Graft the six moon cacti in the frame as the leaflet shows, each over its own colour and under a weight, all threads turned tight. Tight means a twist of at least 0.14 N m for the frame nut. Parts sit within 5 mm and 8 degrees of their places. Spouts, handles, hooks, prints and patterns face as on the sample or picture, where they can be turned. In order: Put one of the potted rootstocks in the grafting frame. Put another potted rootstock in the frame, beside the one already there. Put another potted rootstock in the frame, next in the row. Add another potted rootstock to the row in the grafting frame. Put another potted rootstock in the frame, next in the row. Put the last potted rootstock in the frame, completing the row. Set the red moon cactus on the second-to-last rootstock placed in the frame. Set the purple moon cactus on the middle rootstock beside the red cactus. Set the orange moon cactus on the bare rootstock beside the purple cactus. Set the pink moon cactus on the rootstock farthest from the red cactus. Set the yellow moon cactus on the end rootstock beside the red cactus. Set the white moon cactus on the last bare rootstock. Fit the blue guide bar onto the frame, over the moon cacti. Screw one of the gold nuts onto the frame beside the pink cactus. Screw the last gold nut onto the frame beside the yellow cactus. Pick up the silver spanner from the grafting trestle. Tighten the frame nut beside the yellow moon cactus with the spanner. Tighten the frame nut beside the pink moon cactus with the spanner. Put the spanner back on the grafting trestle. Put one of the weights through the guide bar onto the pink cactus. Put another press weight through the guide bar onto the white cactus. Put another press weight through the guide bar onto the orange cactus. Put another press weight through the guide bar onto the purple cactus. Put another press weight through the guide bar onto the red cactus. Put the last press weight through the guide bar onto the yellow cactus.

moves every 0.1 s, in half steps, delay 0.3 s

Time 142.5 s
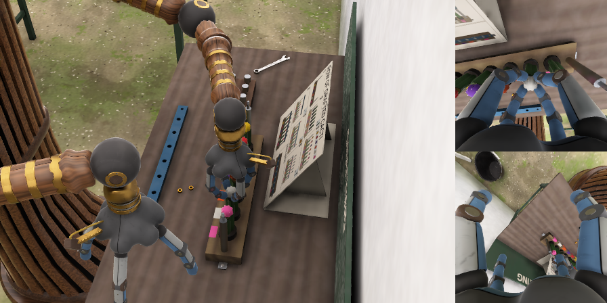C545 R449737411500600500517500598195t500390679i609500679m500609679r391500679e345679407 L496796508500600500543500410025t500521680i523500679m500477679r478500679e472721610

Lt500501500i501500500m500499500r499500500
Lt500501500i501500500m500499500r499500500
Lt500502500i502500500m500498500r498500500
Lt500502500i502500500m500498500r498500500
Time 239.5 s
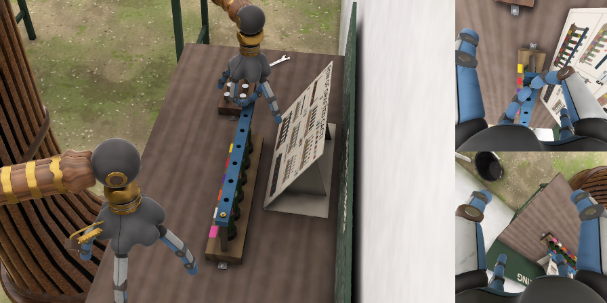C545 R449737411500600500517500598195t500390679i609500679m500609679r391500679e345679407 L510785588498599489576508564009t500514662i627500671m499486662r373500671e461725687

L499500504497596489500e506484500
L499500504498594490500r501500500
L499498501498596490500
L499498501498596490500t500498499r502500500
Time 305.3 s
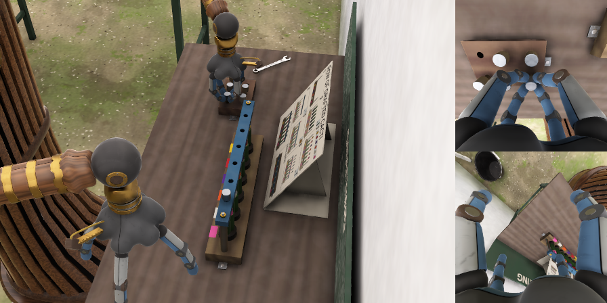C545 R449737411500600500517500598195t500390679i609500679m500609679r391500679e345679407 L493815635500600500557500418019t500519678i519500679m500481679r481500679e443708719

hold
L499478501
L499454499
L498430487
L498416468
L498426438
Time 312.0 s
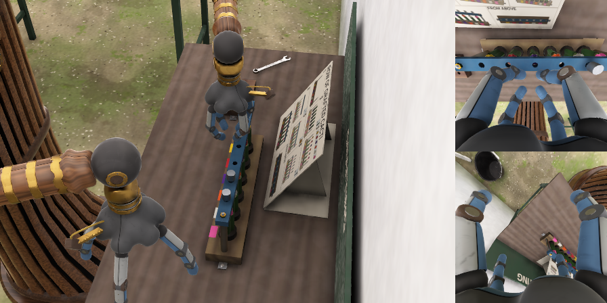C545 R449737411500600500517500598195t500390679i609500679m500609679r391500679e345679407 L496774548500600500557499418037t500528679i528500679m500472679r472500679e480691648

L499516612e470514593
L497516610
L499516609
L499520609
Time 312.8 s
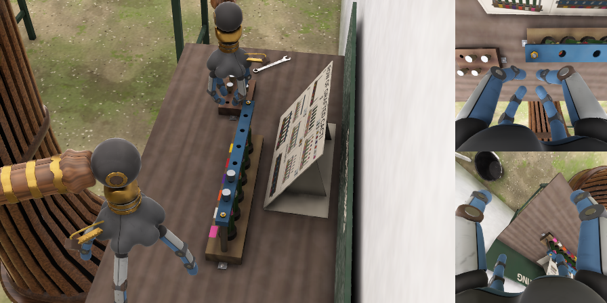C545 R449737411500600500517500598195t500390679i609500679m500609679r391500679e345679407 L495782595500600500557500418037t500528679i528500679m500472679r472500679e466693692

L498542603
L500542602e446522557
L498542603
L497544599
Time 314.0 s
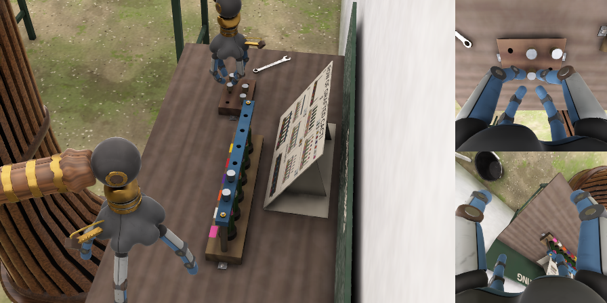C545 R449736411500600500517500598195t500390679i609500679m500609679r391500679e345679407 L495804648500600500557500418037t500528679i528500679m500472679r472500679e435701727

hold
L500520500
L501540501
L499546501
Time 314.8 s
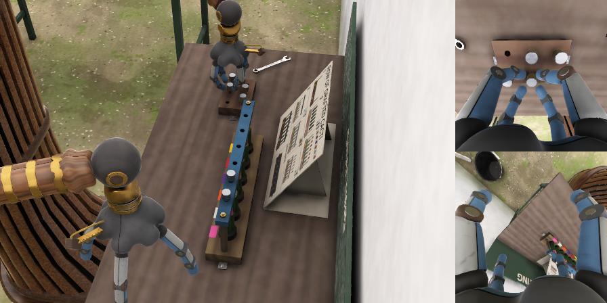C545 R449737411500600500517500598195t500390679i609500679m500609679r391500679e345679407 L495812648499600500557500418037t500528679i528500679m500472679r472500679e435704725

Lt500497500i497500500m500502500r503500500
Lt500495500i495500500m500504500r506500500
Lt500495500i495500500m500505500
Lt500495500i495500500m500505500r506500500
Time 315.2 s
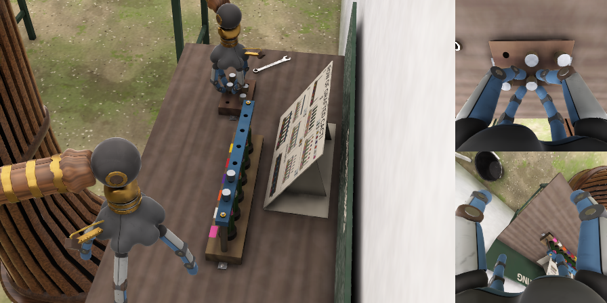C545 R449737411500600500517500598195t500390679i609500679m500609679r391500679e345679407 L495814648500600500557500418036t500527679i528500679m500472679r472500679e436706725

Lt500495500i495500500m500505500r506500500
Lt500495500i495500500m500505500r506500500
Lt500497500i494500500m500505500r504500499
Lt500499499i498500499m500501499
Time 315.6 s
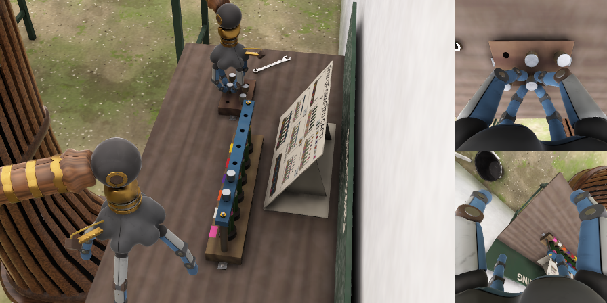C545 R449737411500600500517500598195t500390679i609500679m500609679r391500679e345679407 L496815648500600500557500418025t500522679i523500679m500477679r478500680e436706725

Lt500496498i494500497m500505497r508500496
Lt500492496i490500494m500510495r512500494
Lt500493497i491500495m500508496r511500495
Lt500494497m500508496
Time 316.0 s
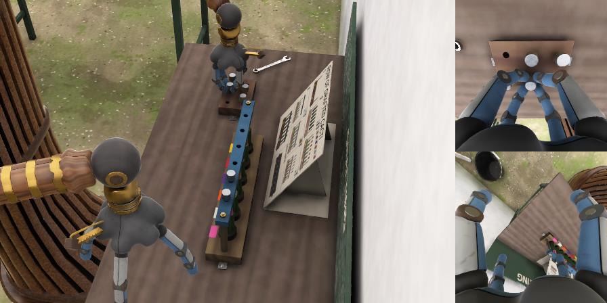C545 R449737411500600500517500598195t500390679i609500679m500609679r391500679e345679407 L495814648500600500557500418021t500519679i520500680m500479679r480500680e436706725

hold
hold
L499478501
L499456499
L498432487
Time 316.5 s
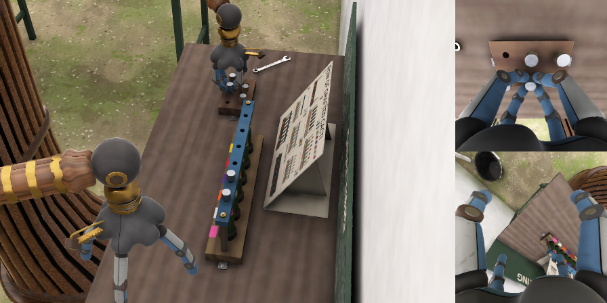C545 R449737411500600500517500598195t500390679i609500679m500609679r391500679e345679407 L495815648500600500557500418019t500519679i519500679m500480679r481500680e436706725

L498416470e515466493
L498424441t500493496i490500494m500509495r512501493e537476472
L501444415i488500494m500511495r513501493e555482456
L502456400t500492496m500511494
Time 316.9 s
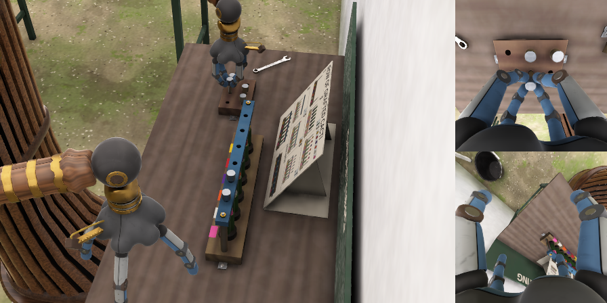C545 R449736411500600500517500598195t500390679i609500679m500609679r391500679e345679407 L496806647500600500557500418019t500519679i519500679m500480679r481500680e436701726

L502458397i488500494r513501493
L500460398
L500458401
L500458401
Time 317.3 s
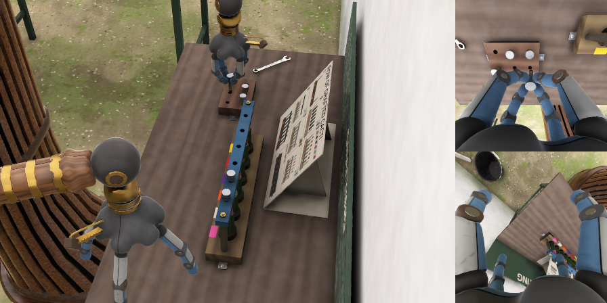C545 R449736411500600500517500598195t500390679i609500679m500609679r391500679e345679407 L496792630500600500557500418019t500518679i519500679m500480679r481500679e446696718

L499458400
L500460398
L500460401
L500460401e544492413
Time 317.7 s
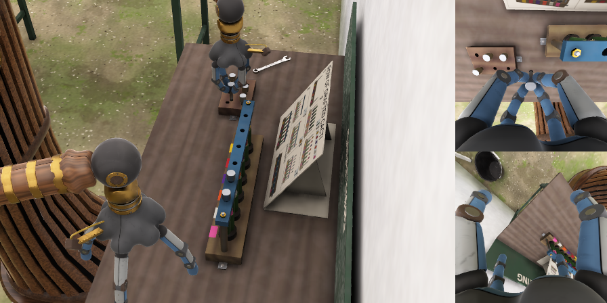C545 R449737411500600500517500598195t500390679i609500679m500609679r391500679e345679407 L497784607500600501557501418019t500518679i519500679m500480678r481500679e459693702

L500460401e540492411
L502460400e537492406
L500462398
L499472397
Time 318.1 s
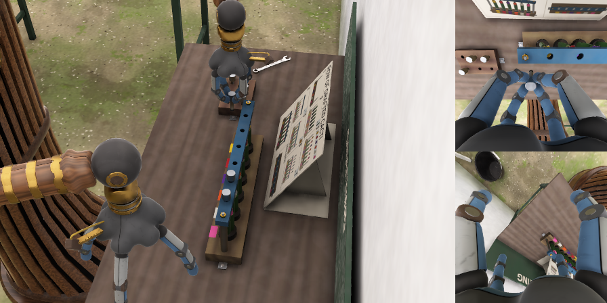C545 R449737411500600500517500598195t500390679i609500679m500609679r391500679e345679407 L497775584500600501557501418019t500518679i519500679m500480678r481500679e470690684

L500482395
L502486394
L502490394
L500494395
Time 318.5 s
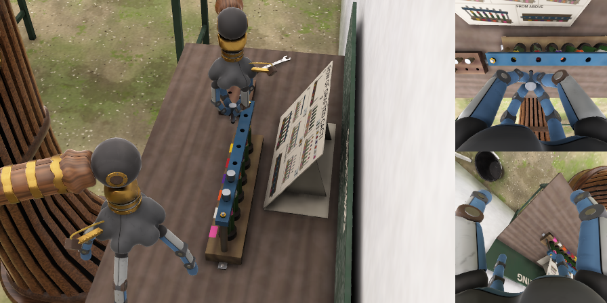C545 R449737411500600500517500598195t500390679i609500679m500609679r391500679e345679407 L498768561499600501557501418019t500518679i519500679m500480678r481500679e477687663

L499496400
L498502424
L499506452
L499504480
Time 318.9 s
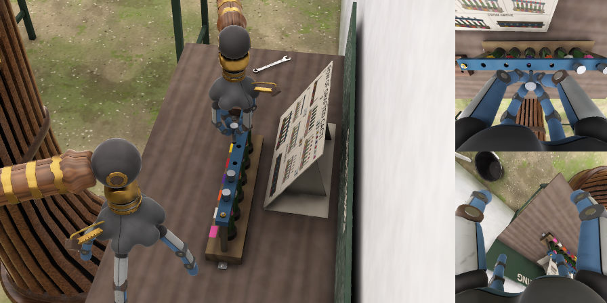C545 R449737411500600500517500598195t500390679i609500679m500609679r391500679e345679407 L498766537499600501557501418019t500518679i519500679m500480678r481500679e480687639

hold
hold
L499498504
L499500501
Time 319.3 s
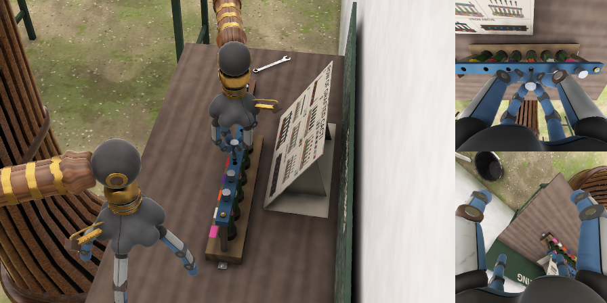C545 R449737411500600500517500598195t500390679i609500679m500609679r391500679e345679407 L498767524499600501557501418019t500518679i519500679m500480678r481500679e480688627

L499510501m499510495
L499524504
L499534504
L499540504
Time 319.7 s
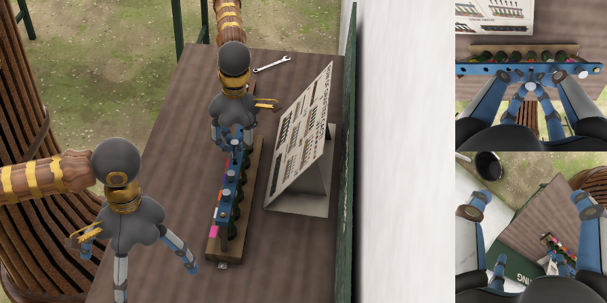C545 R449737411500600500517500598195t500390679i609500679m500609679r391500679e345679407 L499767525500600500557500418019t500518679i519500679m500480678r481500679e480688627

L497540503
L497534503
L497518503
L497504503
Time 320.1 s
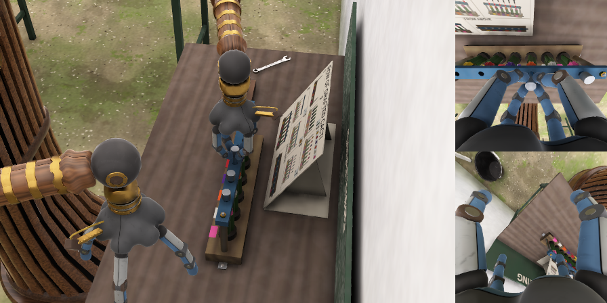C545 R449737411500600500517500598195t500390679i609500679m500609679r391500679e345679407 L499775525500600500557501418019t500518679i519500679m500480678r481500679e480692627

hold
hold
Lt500496498i494500497m500505498r507500497
Lt500500501i499500500m500501500r501500500
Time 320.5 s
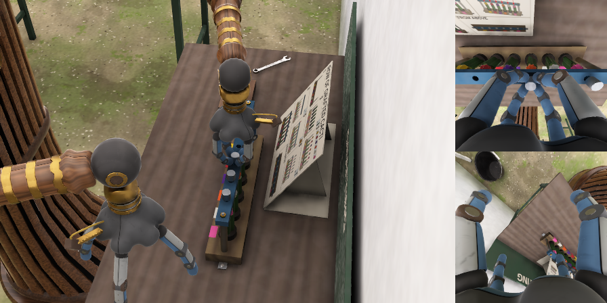C545 R449737411500600500517500598195t500390679i609500679m500609679r391500679e345679407 L499779525500600500557500418019t500518679i519500679m500480678r481500679e480694627

Lt500501500i501500500m500499500r499500500
Lt500502500i502500500m500498500r498500500
Lt500502499i502500499m500498499r498500499
Lt500503499i503500499m500497499r497500499
Lt500506500i506500500m500493500r493500500
Lm500495501r494500500
hold
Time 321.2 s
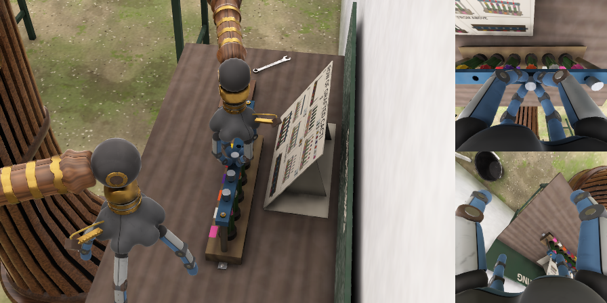C545 R449737411500600500517500598195t500390679i609500679m500609679r391500679e345679407 L499779525500600500557500418023t500521679i522500679m500478679r479500680e480694627

hold
hold
hold
L499480504t500501500i501500500m500499500r499500500
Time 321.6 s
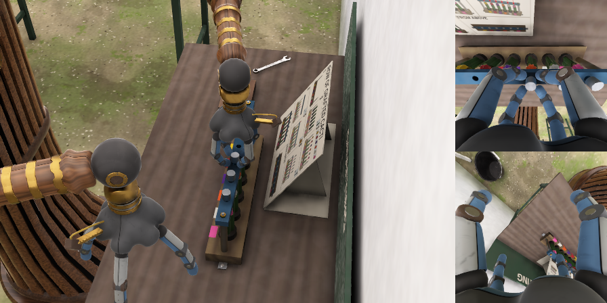C545 R449737411500600500517500598195t500390679i609500679m500609679r391500679e345679407 L499779525500600500557500418035t500527679i527500679m500473679r473500679e480694627

L497462511
L498452531e502484527
L499456554e503486549
L498476581e502494571
L500498602e499498585
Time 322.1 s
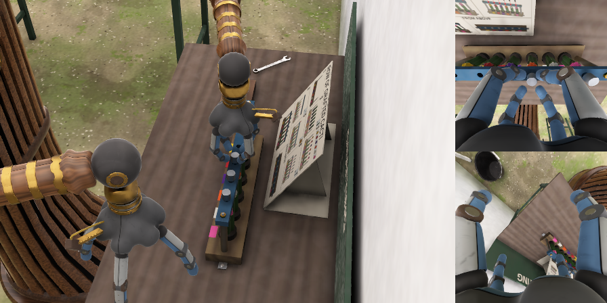C545 R449737411500600500517500598195t500390679i609500679m500609679r391500679e345679407 L498774526500600500557500418036t500528679i528500679m500472679r472500679e480692628

L500510610e494504594
L497514610
L497516608
L497518608
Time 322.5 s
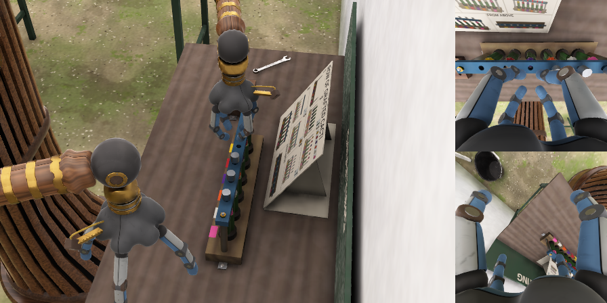C545 R449737411500600500517500598195t500390679i609500679m500609679r391500679e345679407 L499771544500600500557500418037t500528679i528500679m500472679r472500679e480689644

L499514609
L499514609
L499514609
L499516609
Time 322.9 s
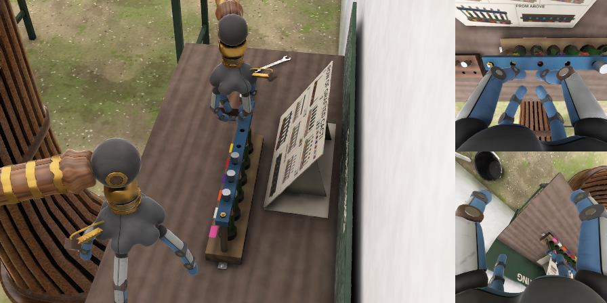C545 R449737411500600500517500598195t500390679i609500679m500609679r391500679e345679407 L498774568500600500557500418037t500528679i528500679m500472679r472500679e476690667

L499518609e458512582
L497522608
L498528606
L500532605
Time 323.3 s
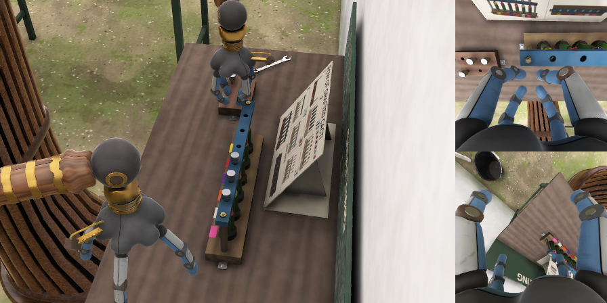C545 R449737411500600500517500598195t500390679i609500679m500609679r391500679e345679407 L498778592500600500557500418037t500528679i528500679m500472679r472500679e468690688

L497536602
L498536603
L498538603
L498538603
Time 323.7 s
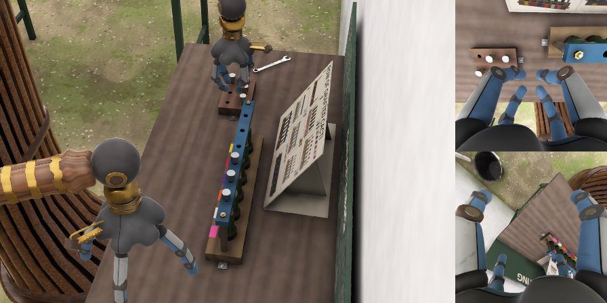C545 R449737411500600500517500598195t500390679i609500679m500609679r391500679e345679407 L498786617500600500557500418037t500528679i528500679m500472679r472500679e454693710

L498538603
L497536602e443520545
L497538599e443522542
L498540595e456512532
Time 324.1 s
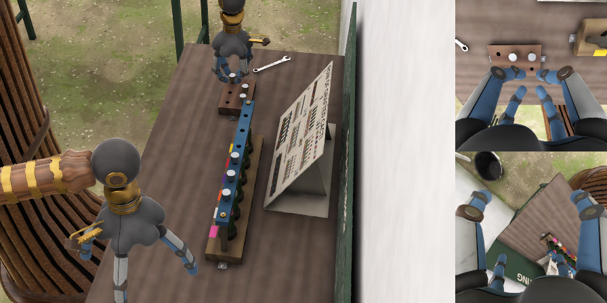C545 R449737411500600500517500598195t500390679i609500679m500609679r391500679e345679407 L498793637500600500557500418037t500528679i528500679m500472679r472500679e444695720

L498536572e468510522
L498524545e482512510
L499512521
hold
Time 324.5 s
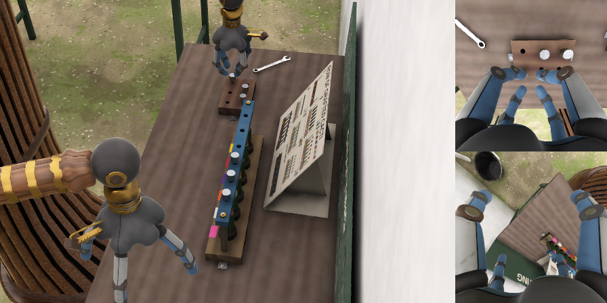C545 R449737411500600500517500598195t500390679i609500679m500609679r391500679e345679407 L498802658500600500557500418037t500528679i528500679m500472679r472500679e431698730

hold
hold
hold
hold
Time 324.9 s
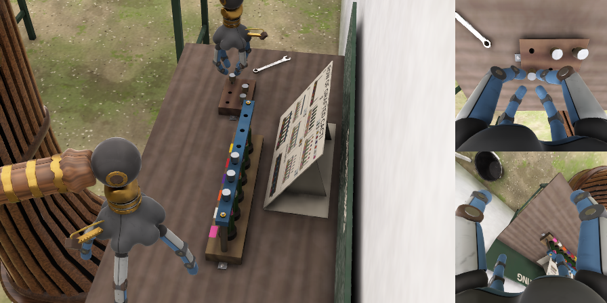C545 R449737411500600500517500598195t500390679i609500679m500609679r391500679e345679407 L498805662500600500557500418037t500528679i528500679m500472679r472500679e428700732

hold
L499500499
hold
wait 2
L499518501
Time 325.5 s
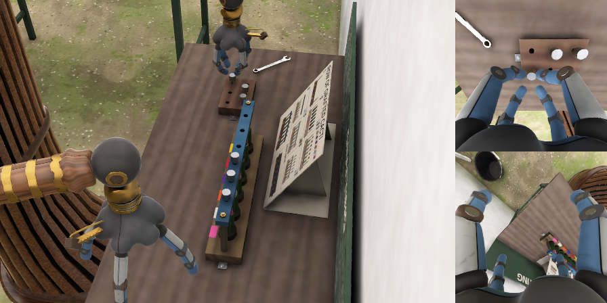C545 R449736411500600500517500598195t500390679i609500679m500609679r391500679e345679407 L498805662500600500557500418037t500528679i528500679m500472679r472500679e428700731

L499538501
L499546501
L499540501
L499524501
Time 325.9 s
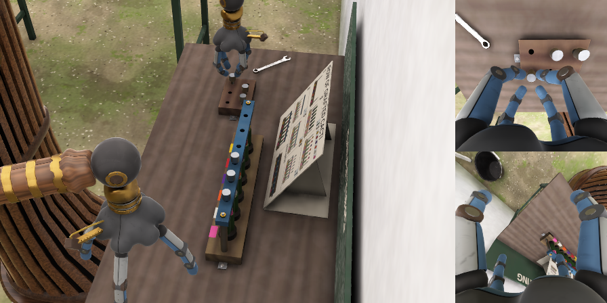C545 R449737411500600500517500598195t500390679i609500679m500609679r391500679e345679407 L498809662500600500557500418037t500528679i528500679m500472679r472500679e429702731

L496506502
hold
Lt500496500i497500500m500503500r504500500
Lt500494500i495500500m500505500r506500500
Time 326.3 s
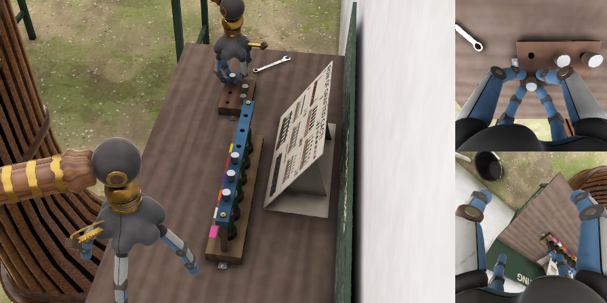C545 R449737411500600500517500598195t500390679i609500679m500609679r391500679e345679407 L498815662499600500557500418037t500528679i528500679m500472679r472500679e429705730

Lt500494500i495500500m500505500
Lt500494500i494500500m500506500r506500500
Lt500494500i494500500m500506500r506500500
Lt500494500i494500500m500506500r506500500
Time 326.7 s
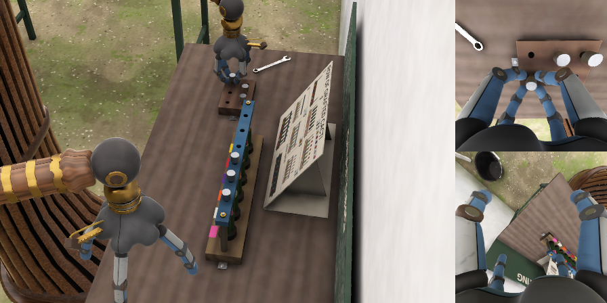C545 R449736411500600500517500598195t500390679i609500679m500609679r391500679e345679407 L498815662500600500557500418029t500523679i525500679m500475679r476500679e429705730

Lt500499499i494500499m500501499r502500499
Lt500496498i497500498m500504498r505500497
Lt500493496i493500496m500509495r510500495
Lt500492496i491500495m500511495r512500494
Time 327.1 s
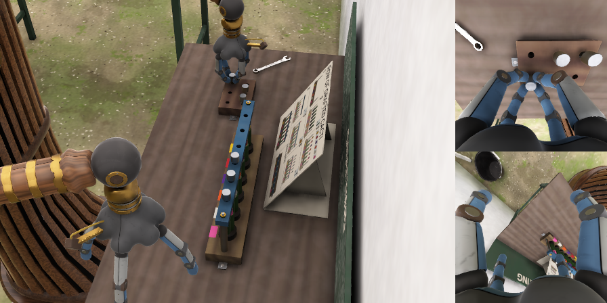C545 R449737411500600500517500598195t500390679i609500679m500609679r391500679e345679407 L498814662500600500557500418020t500519680i520500680m500479680r480500681e429705730

Lr511500495
hold
hold
L499480501
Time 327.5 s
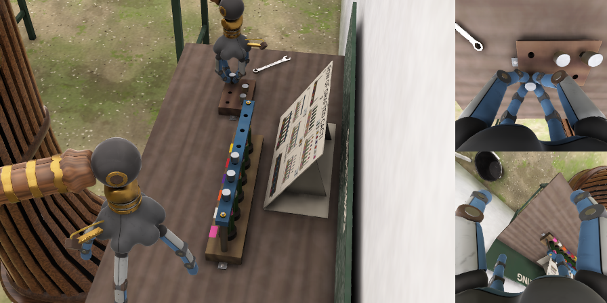C545 R449737411500600500517500598195t500390679i609500679m500609679r391500679e345679407 L498815662500600500557500418019t500518679i519500679m500480679r481500679e429705730

L499458499
L500432489
L498418473
L500424442t500492496i490500494m499512494r511501494
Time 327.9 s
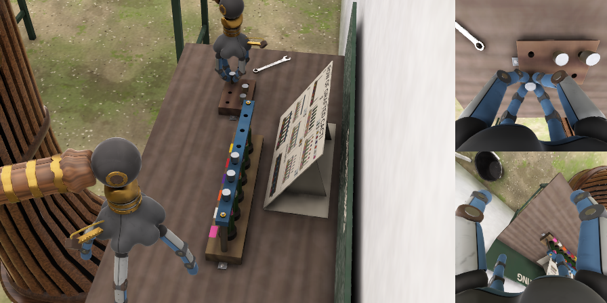C545 R449737411500600500517500598195t500390679i609500679m500609679r391500679e345679407 L498812662500600500557500418019t500518679i519500679m500480679r481500680e429705730

L502442416t500491496i489500494m499513494r512501494e551486463
L502454402t500491495i488500493m499514493r514501493
L500460401i488500494
L500460401
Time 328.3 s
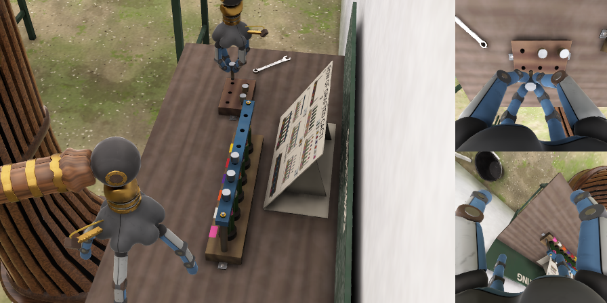C545 R449736411500600500517500598195t500390679i609500679m500609679r391500679e345679407 L498796652500600500557500418019t500518679i519500679m500480679r481500680e432696729

L500458401
L500458401
L502460402
L502458402
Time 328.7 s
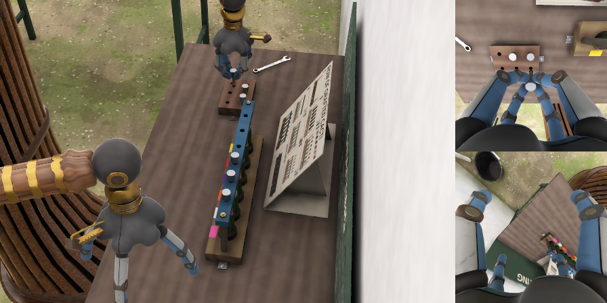C545 R449737411500600500517500598195t500390679i609500679m500609679r391500679e345678407 L499787630500600500557500418018t500518679i519500679m500480679r481500680e445693719

L502458402
L500460401
L502460402
L500460404e545496415
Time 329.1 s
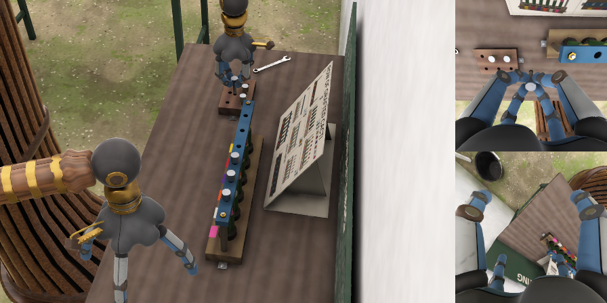C545 R449737411500600500517500598195t500390679i609500679m500609679r391500679e345678407 L500778608500600501557501418018t500518679i519500679m500480679r481500680e458690704

L500464401
L500472398
L502478397
L500488398
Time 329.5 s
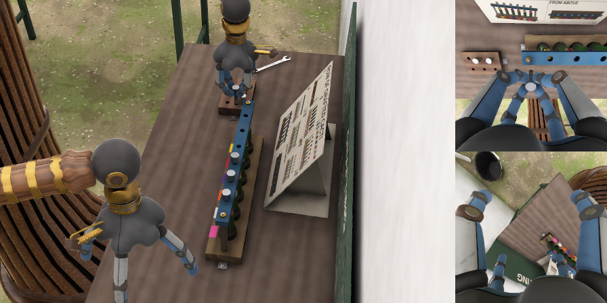C545 R449737411500600500517500598195t500390679i609500679m500609679r391500679e345679407 L500770586499600501557501418018t500518679i519500679m500480679r481500680e469687687

L502492397
L502494397
L499496402
L498502426
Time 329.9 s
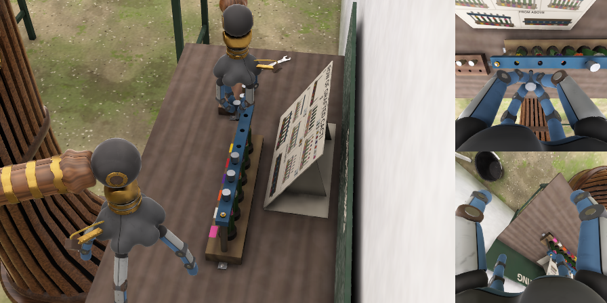C545 R449737411500600500517500598195t500390679i609500679m500609679r391500679e345679407 L501766562499600501557501418018t500518679i519500679m500480679r481500680e476685666

L499506455
L499504480
hold
hold
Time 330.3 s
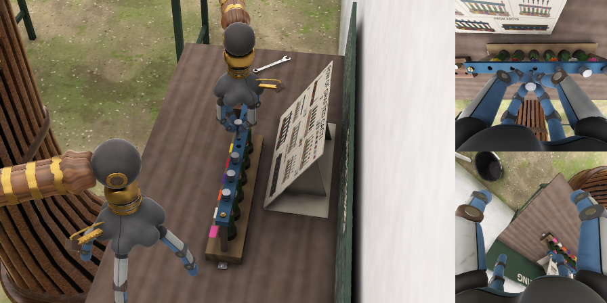C545 R449737411500600500517500598195t500390679i609500679m500609679r391500679e345679407 L501767543499600501557501418018t500518679i519500679m500480679r481500680e480686646

hold
hold
hold
L497512503
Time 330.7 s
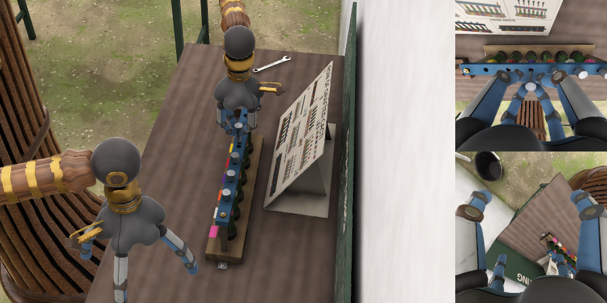C545 R449736411500600500517500598195t500390679i609500679m500609679r391500679e345679407 L502767541500600500557500418018t500518679i519500679m500480679r481500680e480686643

L497524503
L499534504
L500538503
L497540503
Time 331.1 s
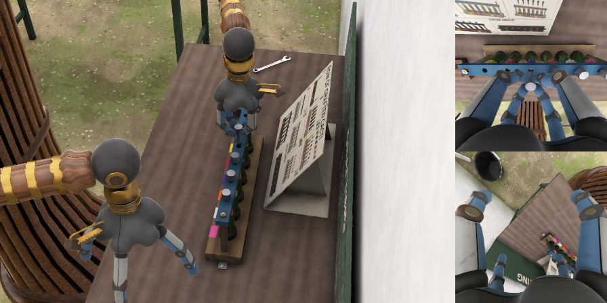C545 R449737411500600500517500598195t500390679i609500679m500609679r391500679e345679407 L501769541500600500557501418018t500518679i519500679m500480679r481500680e480687643

L497534503
L497518503
hold
hold
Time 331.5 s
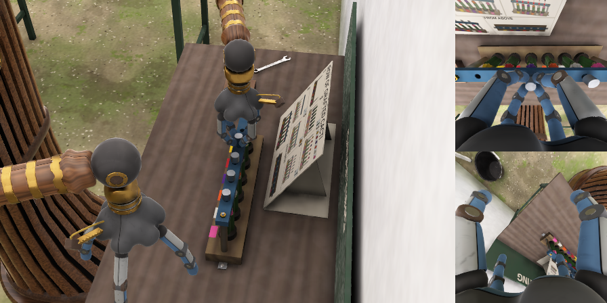C545 R449737411500600500517500598195t500390679i609500679m500609679r391500679e345679407 L502778541499600500557501418018t500518679i519500679m500480679r481500680e480691643

hold
L499500501t500493497i491500496m499511495r511500495
Lt500498499i497500499m500504498r504500498
Lt500501500i501500500m500499500r499500500
Lt500501500i501500500r499500500
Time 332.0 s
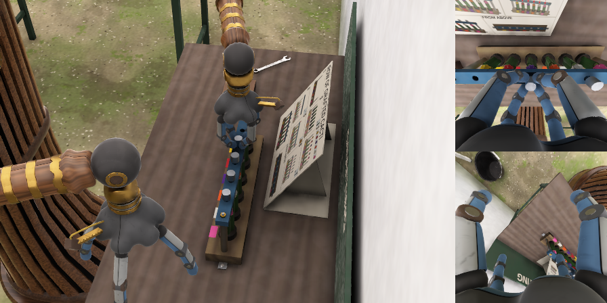C545 R449737411500600500517500598195t500390679i609500679m500609679r391500679e345679407 L502779541500600500557500418018t500518679i519500679m500480679r481500680e480693643

Lt500502500i502500500m500498500r498500500
Lt500502500i502500500m500498500r498500500
Lt500506499i506500499m500494499r494500499
Lt500507499i507500499r494500499
Li505500500
